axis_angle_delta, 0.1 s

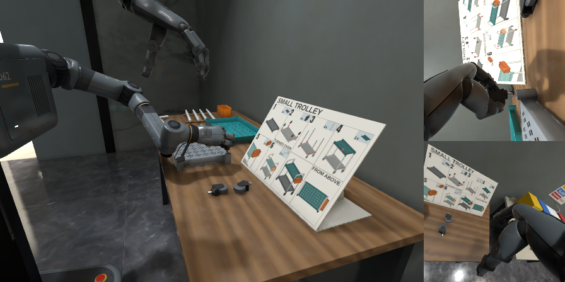R 501 -152 382, -1 0 -100, 97 -26 -1, 96, tips 17 -13 122, 29 106 123, 6 107 125, -18 107 121. L 676 165 96, 57 67 -47, -82 49 -29, 23, tips 17 -25 124, 25 -60 124, 6 -68 125, -14 -43 56. Base. Camera 502 -655 413, 14 93 -35, 99 -15 0

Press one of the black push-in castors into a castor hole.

right position: 0.0 0.0 0.0
left position: 0.3 0.2 -0.1; rotation: -0.59 0.81 0.00 1.4; gripper: 0.8; thumb: 0.4 -2.8 -0.9; index: -0.1 1.1 -0.4; middle: 0.0 1.4 -0.5; ring: 0.0 0.0 0.0
